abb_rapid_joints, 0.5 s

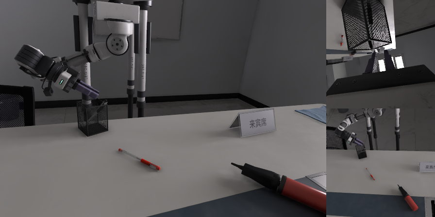R joints 105 65 -79 117 127 -88 115, 562 -137 132, 14 84 -52, -99 16 0, 20. Torso joints 551. Camera 1308 -176 372, -86 35 -36, 35 93 8
MoveAbsJ [105.1,64.8,-79.0,116.8,126.8,-88.3,115.0], vmax, fine, tool0;
g_MoveTo 20.4;
Set_torso [551.3];

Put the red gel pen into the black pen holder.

MoveAbsJ [100.2,69.9,-76.2,113.5,129.5,-93.0,112.6], vmax, fine, tool0;
Set_torso [550.2];
